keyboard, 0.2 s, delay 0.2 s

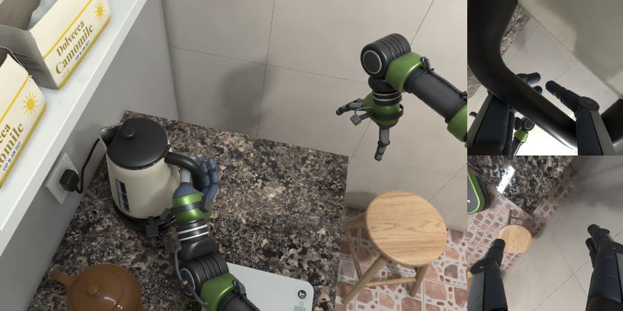R 342 798 589, -10 98 16, -52 -18 84, 126, tips 0 -75 146, 12 74 147, -12 74 147. L -46 715 443, 14 13 98, -59 -79 19, 6, tips 0 9 143, 12 -16 146, -12 -11 145. Camera 869, 2 84 54, 100 -3 0

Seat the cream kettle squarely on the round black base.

-
